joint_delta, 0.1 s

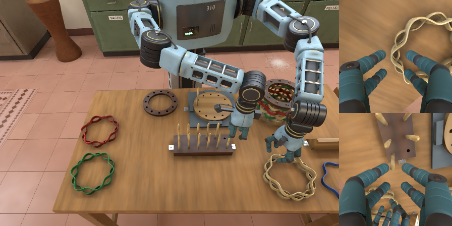R joints 94 2 -104 61 -79 81 82, 529 24 139, -2 0 -100, -91 41 1, 19, tips 19 -18 131, 19 18 131, -19 17 131, -19 -17 131. L joints 88 17 -108 48 -79 75 48, 612 165 77, 0 0 -100, 95 32 0, 31, tips 19 24 131, 19 -23 131, -19 -23 131, -19 23 131. Torso joints 725. Base. Camera 894 -263 742, -64 9 -76, 20 98 -5

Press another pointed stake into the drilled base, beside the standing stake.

R438475469451467442486501i500500500m500500500r500500500 L500500500500500500500501t500500500i500500500m500500500r500500500 B500500500
